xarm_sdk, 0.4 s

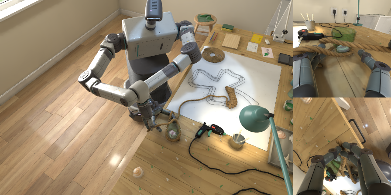R 776 -180 85, 33 12 -94, -92 -18 -35, 0, tips 0 -10 146, 12 9 147, -12 3 145. L 763 -82 36, 93 33 -17, 34 -94 0, 81, tips 0 49 145, 12 -49 147, -12 -48 147. Camera 1262 -301 945, -62 14 -77, 26 96 -4
right.set_servo_cartesian([776.4, -180.0, 84.5, -159.6, 3.0, -77.8])
right.set_gripper_position(0)
right.move_thumb(0.0, -10.2, 146.2)
right.move_index(11.5, 9.1, 147.5)
right.move_middle(-11.5, 2.6, 145.0)
left.set_servo_cartesian([763.0, -81.7, 35.9, 179.7, -80.0, 20.2])
left.set_gripper_position(545)
left.move_thumb(0.0, 49.1, 145.5)
left.move_index(11.5, -49.3, 146.8)
left.move_middle(-11.5, -48.3, 146.9)

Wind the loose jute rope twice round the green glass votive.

right.set_servo_cartesian([797.6, -188.2, 57.3, -161.7, 1.2, -73.6])
right.move_thumb(0.0, -4.2, 143.8)
right.move_index(11.5, 1.8, 145.6)
right.move_middle(-11.5, 2.4, 144.9)
left.set_servo_cartesian([724.6, -93.7, 49.0, 180.1, -79.9, 19.9])
left.set_gripper_position(540)
left.move_thumb(0.0, 49.6, 145.6)
left.move_index(11.5, -48.3, 146.8)
left.move_middle(-11.5, -48.1, 146.9)
